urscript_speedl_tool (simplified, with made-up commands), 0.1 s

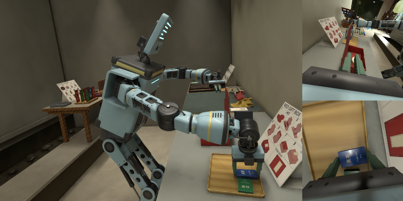R 341 517 784, 7 96 26, 97 -1 -23, 79. L 426 297 1407, -21 26 -94, -98 0 21, 11. Base. Camera 546, -2 22 98, 99 11 0

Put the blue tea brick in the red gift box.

right: speedl(in_tool([0.044, -0.001, -0.168, 0.00, 0.00, 0.00]), a=5)
right: rq_move(86)
left: speedl(in_tool([0.000, 0.000, 0.000, 0.00, 0.00, 0.00]), a=5)
left: rq_move(229)
set_base([0.000, 0.000, 0.00])
